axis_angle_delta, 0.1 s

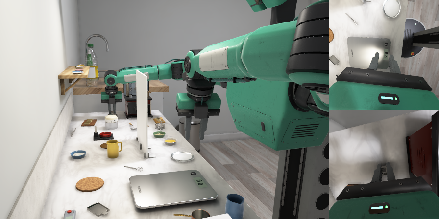R 518 -769 28, -2 -27 -96, -100 7 1, 14. L 371 75 157, -3 -25 -97, -99 17 -1, 30. Base. Camera 663 759 405, -28 -93 -23, -96 28 1

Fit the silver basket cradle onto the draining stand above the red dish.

right position: 0.7 2.3 2.8; rotation: 0.01 0.01 1.00 5.0; gripper: 1.0
left position: 0.0 0.0 0.0
base: 0.0 0.0 0.0
